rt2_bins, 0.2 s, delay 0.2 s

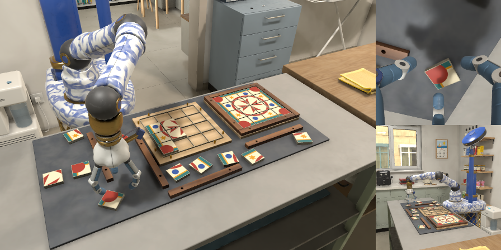R 603 -28 64, -2 -2 -100, 98 -20 -2, 69, tips 0 -42 147, 37 22 147, -37 22 147. Base. Camera 1181 -119 680, -70 37 -61, 46 89 1

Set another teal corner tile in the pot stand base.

0 129 127 127 128 128 128 130 128 128 128 128 128 128 128 128 128 128 128 128
